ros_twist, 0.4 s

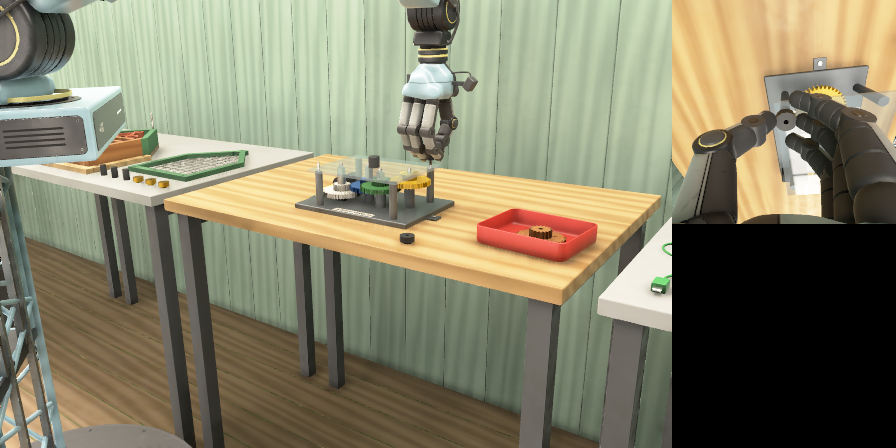R 793 159 130, 0 0 -100, -85 -53 0, 23, tips 0 -21 175, 30 14 176, 0 25 179, -30 13 176. Base. Camera 354 -1092 387, 17 94 -30, 98 -19 -3

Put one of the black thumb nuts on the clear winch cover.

twist: {linear: {x: 0.002, y: 0.001, z: -0.023}, angular: {x: 0.00, y: 0.00, z: 0.00}}
gripper: {position: 0.008}
thumb: {thumb_x: 0.000, thumb_y: 0.000, thumb_z: 0.000}
index: {index_x: 0.000, index_y: 0.000, index_z: 0.000}
middle: {middle_x: 0.000, middle_y: 0.000, middle_z: 0.000}
ring: {ring_x: 0.000, ring_y: 0.000, ring_z: 0.000}
cmd_vel: {linear: {x: 0.000, y: 0.000}, angular: {z: 0.000}}
